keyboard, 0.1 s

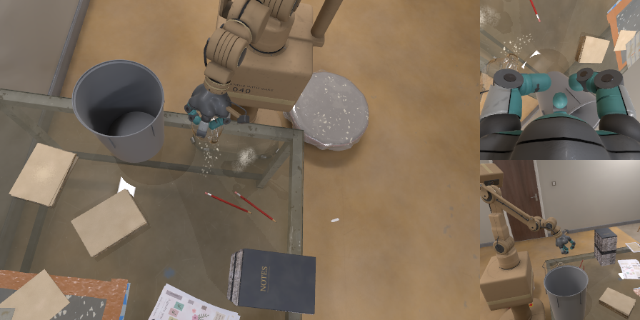R 9 754 360, -19 88 -43, -92 -31 -24, 28, tips 0 -25 110, 21 12 110, -21 12 109. Camera 1057, 13 93 33, 99 -14 0

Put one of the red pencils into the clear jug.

> d4 f19 s11 i1 e2 l5
